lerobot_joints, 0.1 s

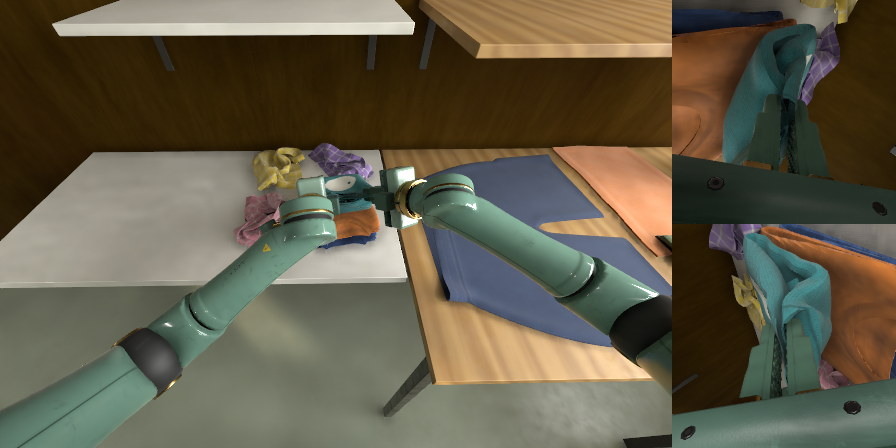R joints 60 33 -57 103 48 -57 -37, 638 -75 871, 70 47 -54, -53 -16 -83, 7. L joints 48 7 -48 102 18 -97 -3, 624 38 870, 84 -1 -54, 53 14 83, 7. Torso joints 237. Base. Head 0 48. Camera 189 0 1269, 67 0 -74, 0 -100 0
{"right_j1.pos": 59.6, "right_j2.pos": 33.3, "right_j3.pos": -57.1, "right_j4.pos": 102.5, "right_j5.pos": 47.8, "right_j6.pos": -57.1, "right_j7.pos": -36.9, "right_grip.pos": 6, "left_j1.pos": 47.6, "left_j2.pos": 7.1, "left_j3.pos": -48.4, "left_j4.pos": 101.5, "left_j5.pos": 17.9, "left_j6.pos": -97.1, "left_j7.pos": -3.1, "left_grip.pos": 7, "t1.pos": 237.1, "forward.pos": 0.0, "left.pos": 0.0, "turn_left.pos": 0.0, "pan.pos": 0.1, "tilt.pos": 47.9}

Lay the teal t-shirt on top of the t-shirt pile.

{"right_j1.pos": 58.5, "right_j2.pos": 34.0, "right_j3.pos": -57.4, "right_j4.pos": 102.9, "right_j5.pos": 47.3, "right_j6.pos": -55.9, "right_j7.pos": -37.4, "right_grip.pos": 7, "left_j1.pos": 46.3, "left_j2.pos": 7.2, "left_j3.pos": -48.7, "left_j4.pos": 102.0, "left_j5.pos": 17.5, "left_j6.pos": -96.8, "left_j7.pos": -2.5, "left_grip.pos": 6, "t1.pos": 237.0, "forward.pos": 0.0, "left.pos": -0.1, "turn_left.pos": 0.0, "pan.pos": 0.1, "tilt.pos": 47.9}
